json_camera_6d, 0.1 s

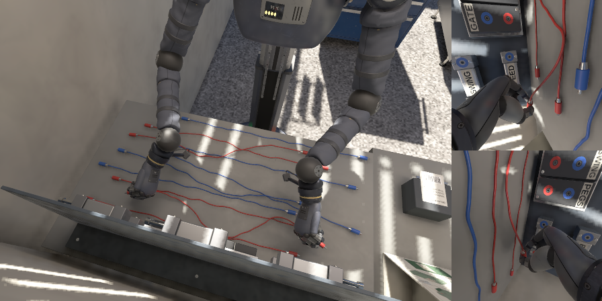R -302 133 830, -81 34 49, 17 92 -36, 2, tips 15 35 125, 16 59 126, 7 45 63, -10 42 56, -22 42 51. L 272 268 749, 60 74 30, 67 -67 31, 3, tips 15 -34 124, 16 -59 125, 7 -45 63, -11 -43 56, -22 -42 51. Base. Camera 848, -1 -48 -88
{"right": {"position": [-0.302, 0.133, 0.830], "rotation": [0.569, 0.204, 0.797, 0.170, 0.919, -0.356], "gripper": 0.002, "thumb": [0.015, 0.035, 0.125], "index": [0.016, 0.059, 0.126], "middle": [0.007, 0.045, 0.063], "ring": [-0.010, 0.042, 0.056], "little": [-0.022, 0.042, 0.051]}, "left": {"position": [0.272, 0.268, 0.749], "rotation": [-0.434, -0.017, 0.901, 0.672, -0.672, 0.311], "gripper": 0.003, "thumb": [0.015, -0.034, 0.124], "index": [0.016, -0.059, 0.125], "middle": [0.007, -0.045, 0.063], "ring": [-0.011, -0.043, 0.056], "little": [-0.022, -0.042, 0.051]}, "base": [0.000, 0.000, 0.000]}

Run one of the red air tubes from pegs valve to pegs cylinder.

{"right": {"position": [-0.307, 0.128, 0.827], "rotation": [0.512, 0.104, 0.853, 0.291, 0.913, -0.287], "gripper": 0.000, "thumb": [0.016, 0.044, 0.122], "index": [0.017, 0.050, 0.123], "middle": [0.006, 0.045, 0.063], "ring": [-0.011, 0.043, 0.056], "little": [-0.021, 0.042, 0.051]}, "left": {"position": [0.221, 0.253, 0.754], "rotation": [-0.365, -0.074, 0.928, 0.768, -0.587, 0.255], "gripper": 0.000, "thumb": [0.016, -0.039, 0.122], "index": [0.017, -0.055, 0.123], "middle": [0.007, -0.045, 0.063], "ring": [-0.011, -0.043, 0.057], "little": [-0.021, -0.042, 0.051]}, "base": [0.000, 0.000, 0.000]}
